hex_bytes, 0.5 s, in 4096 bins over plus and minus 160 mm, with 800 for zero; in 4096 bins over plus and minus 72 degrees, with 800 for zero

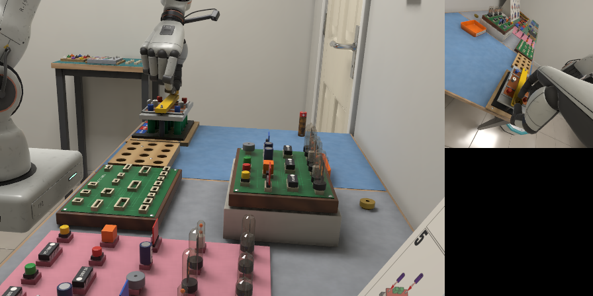R -124 248 1237, 1 100 0, -16 0 -99, 6, tips 24 46 154, 25 86 156, 9 62 92, -14 58 82, -31 58 74. Base. Camera 338, 1 31 95, 100 -4 0

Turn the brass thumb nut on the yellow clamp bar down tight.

80B7E98037FF80DDEBFFF80080080080080080080081E7E67F28177EC7FD8057F3800800800
